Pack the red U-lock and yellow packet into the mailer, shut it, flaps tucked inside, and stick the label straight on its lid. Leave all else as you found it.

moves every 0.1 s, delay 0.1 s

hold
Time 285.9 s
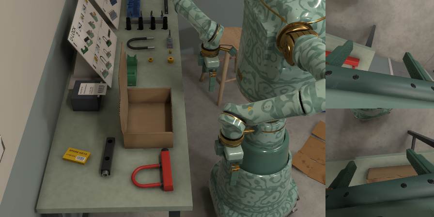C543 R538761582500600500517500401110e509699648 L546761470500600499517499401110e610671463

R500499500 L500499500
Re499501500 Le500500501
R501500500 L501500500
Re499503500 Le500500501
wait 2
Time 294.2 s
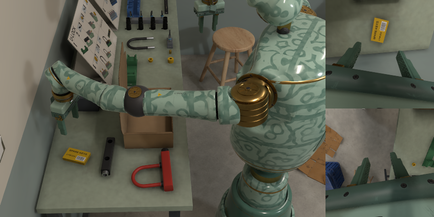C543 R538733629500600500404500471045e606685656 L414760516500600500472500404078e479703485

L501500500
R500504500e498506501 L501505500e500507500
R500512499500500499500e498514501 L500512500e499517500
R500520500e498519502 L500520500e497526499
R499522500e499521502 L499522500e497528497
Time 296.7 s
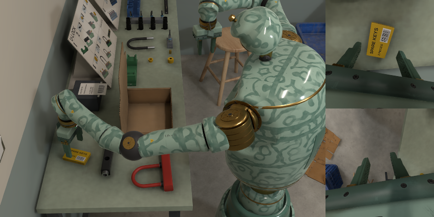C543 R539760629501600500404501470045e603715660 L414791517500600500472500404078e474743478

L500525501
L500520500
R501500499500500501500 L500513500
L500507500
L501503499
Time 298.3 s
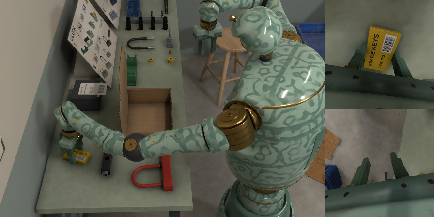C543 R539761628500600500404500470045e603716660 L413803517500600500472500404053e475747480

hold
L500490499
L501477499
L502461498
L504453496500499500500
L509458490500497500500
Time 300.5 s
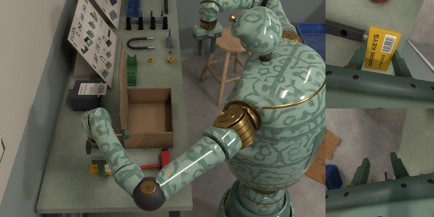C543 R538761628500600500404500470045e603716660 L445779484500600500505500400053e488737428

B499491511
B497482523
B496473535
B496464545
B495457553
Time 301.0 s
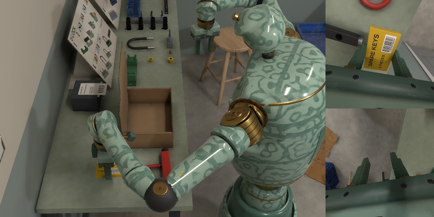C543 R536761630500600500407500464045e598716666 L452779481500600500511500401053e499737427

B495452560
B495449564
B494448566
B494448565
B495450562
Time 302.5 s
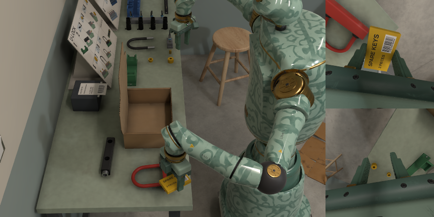C543 R514761641500600500432500426045e554716701 L506779470500600500554500416053e571737443

hold
hold
L498499511500502500500
L494499524500503500500
L491499538500505500500
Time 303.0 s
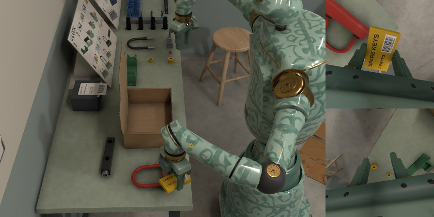C543 R514761641500600500432500426045e554716701 L505779472500600500553500415053e570737444

L489499548500507500500
L488499552500507500500
L487499552500507501500
L487499553501507501500e467507530
L487498552501507500500e468507533
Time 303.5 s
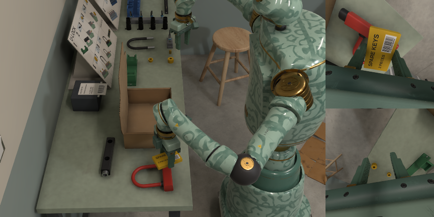C543 R514761642500600500432500426045e554716701 L498779497500600500543499410053e554740454

L488499552500508500500e469504535
L488499552500508501500e471502537
L488499552500507501500e474502539
L488498552501507501500e476501542
L487498552501507501500e479501544
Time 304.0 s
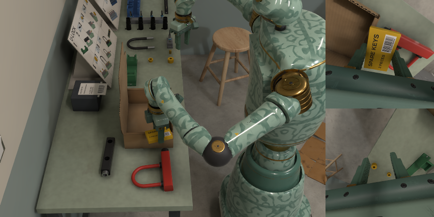C543 R514761642500600500432500426045e554716701 L491779523501600500531499405053e536742474

L487499552501507501500e482501547
L488500552500507501500e485500549
L488499552500507501500e488499551
L487499552501508501500e491498553
L487499552501508501500e495497555
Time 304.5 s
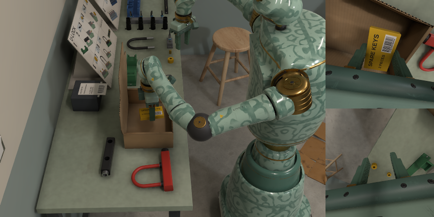C543 R514761642500600500432500426045e554716701 L483779551501600499518499402053e526741500

L488501550501507501500
L489505545501506501500
L491517530500504501500
L494529515500502502500
L496536505
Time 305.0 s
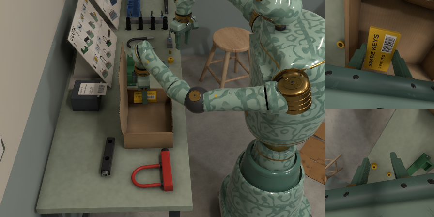C543 R514761642500600500432500426045e554716701 L475782578501600499505499400053e525739529

L498536501
L499531499501500500500
L500525499
L500516499
L500509499
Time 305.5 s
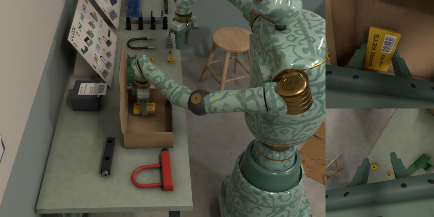C543 R514761642500600500432500426045e554716701 L474800580500600500504500400053e528746533

L500504499
hold
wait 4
L501499500
hold
hold
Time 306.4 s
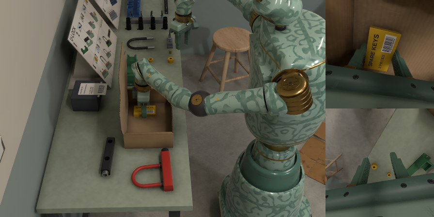C543 R514761642500600500432500426045e554716701 L474803580500600500504500400053e528747533

L500499500500500500511
hold
hold
hold
L501498500
L501488500
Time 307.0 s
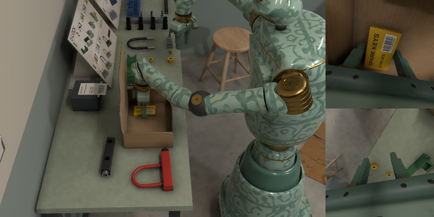C543 R514761642500600500432500426045e554716701 L474802580500600500504500400064e528747533

L501476499
L501462499
L501453497500501500500
L505458488500505500500
L510469477500509499500
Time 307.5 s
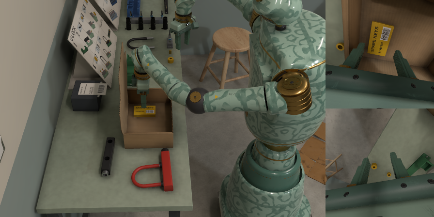C543 R514761642500600500432500426045e554716701 L474784579499600500502500400064e526741530

L515483463500515498500
L518494454500519498500
L520500450501521498500
L521500449501521498500
L522500448500522498500
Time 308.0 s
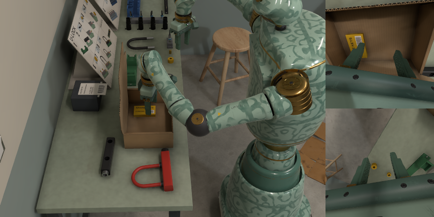C543 R514761642500600500432500426045e554716701 L482778560500600502475502403064e526744505

L521499449500522498500e513497447
L519501449500522498500
L517504449500524497497
L513507450500526497500e522501460
L509510451501528498500e523502464
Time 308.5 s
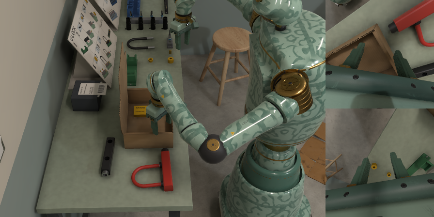C543 R514761642500600500432500426045e554716701 L494778532503600502437504422064e535746478

L506513452501529498500
L504515453501530498500e523508476
L502515454501530499500
L501514458500528499500
L501512469500522499500e513503488
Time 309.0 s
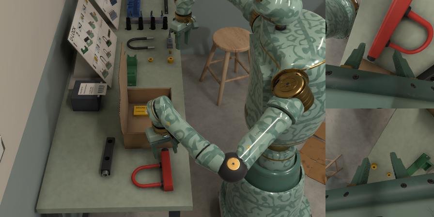C543 R514761642500600500432500426045e554716701 L498786504508600502404508473061e548749463

L500507480500514499500
L500502490500506500500
hold
L501500500
hold
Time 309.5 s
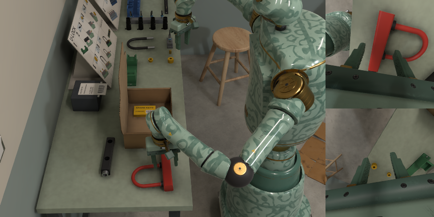C543 R514761642500600500432500426045e554716701 L498789496509600501401509490061e553751459

hold
hold
L502509500
L503520500
L503525501
L503525500
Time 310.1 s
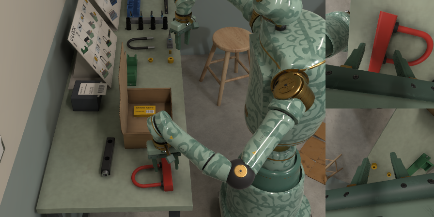C543 R514761642500600500432500426045e554716701 L499795496509600501401509490061e554753460

L502519500
L502511500
L501504500
hold
hold
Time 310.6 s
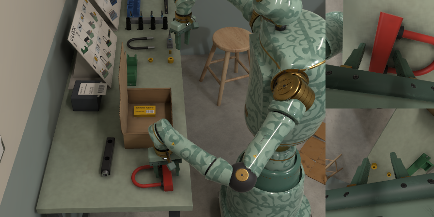C543 R514761642500600500432500426045e554716701 L499802496509600501401509490061e557759461

L501500501500500500460
L501500501500500500460
L500500500500500500460
L500500500500500500490
L500500500500500500490
L500500500500500500490
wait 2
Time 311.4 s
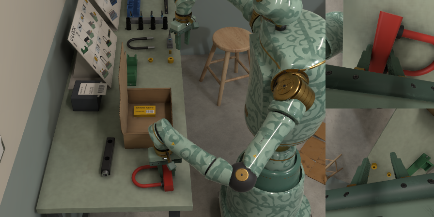C543 R514761642500600500432500426045e554716701 L500802497509600501401509490032e556759461

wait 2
L500489500
L500477500
L500461501
L500450503e490472493
L500452509500501501500e487472498
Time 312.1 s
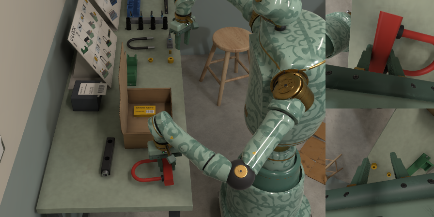C543 R514761641500600500432500426045e554716701 L500791497509600501401509490032e554753459

L499460518e484471501
L499470530e480473508
L498477540500501500500e478481516
L498483546501502501500e476488523
L499488548501502501500
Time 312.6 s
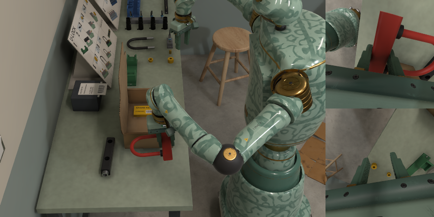C543 R514761641500600500432500426045e554716701 L499776509510600500401510491032e545740462

L499492548
L499494549501501501500
L499498549501501501500
L499502549501502501500e484506538
L499504547
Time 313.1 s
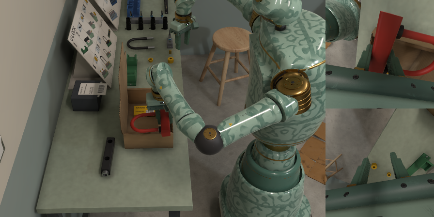C543 R514761642500600500432500426045e554716701 L496774538509600500401509494032e532737479

L499505543
L500503533500501501500
L500501521
L500498509
hold
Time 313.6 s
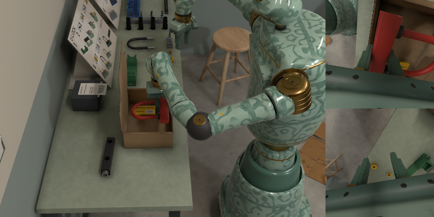C543 R514761642500600500432500426045e554715701 L495778556509600499401509496032e526739496

L501497500
hold
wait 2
R502499500
L500497500501500501500
hold
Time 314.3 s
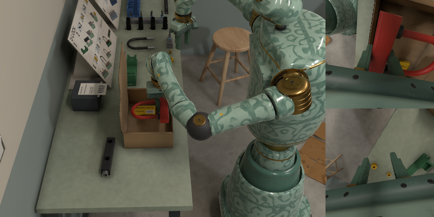C543 R514761642500600500432500426045e554716701 L495778556509600500400509496032e526739496

hold
L500505500
L499514500
L497523500e505523505
R501499500 L496529501
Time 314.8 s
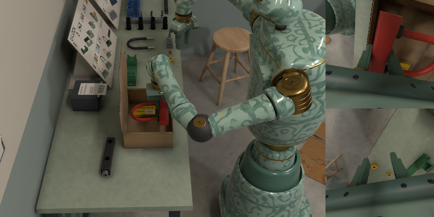C543 R514761642500600500432500426045e554715701 L495782556509600500400509496032e527742497

L497530501
L498526500
L500522500
L500517500
L500510500
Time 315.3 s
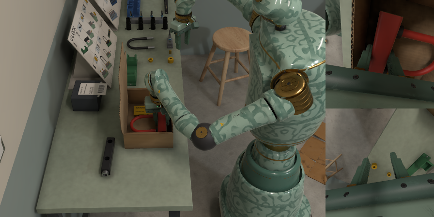C543 R514760642500600500432500426045e554716701 L493798556509600500400509496032e531755500

L501505500
hold
L501498500
hold
hold
R495497496500502500500 L501500500500500500510
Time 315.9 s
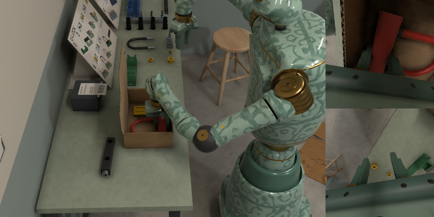C543 R514761642500600500432500426045e554716701 L493802556508600500400508496032e532757500

R488494493499505500500 L501499500
R481492489499508500500 L501490500
R476490486499509499500 L500478499
R473488485499510500500 L500464499
R473488485499510500500 L500454498e488469495
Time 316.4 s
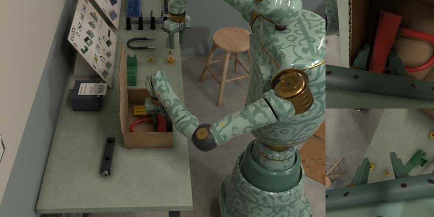C543 R506757637501600499425500434045e547714696 L493797557508600500400508496042e531754499

R473489485498510500500 L497454492e491468492
R473489485498511500500 L494457484501500500500e494469487
R473488485499511500500 L490461475e497471481
R473488485499510500500 L487465468501499501500e500476478
R473489485499510500500 L486467465501499502500e503477476
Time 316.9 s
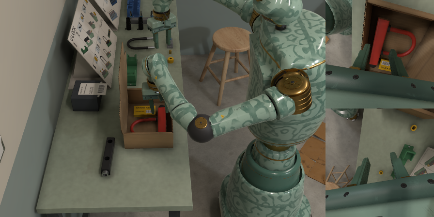C543 R493752629502600496414500449045e536711685 L491776552507600501400508496042e527738493

R473489485498510501500 L486466465501500502500e504471476
R473488485498510501500 L486466465502500501500
R473488485499510500500 L486467465502499501500
R473489485499510500500 L486467465501499502500e507472483
R473489485499511501500 L484468467501499502503
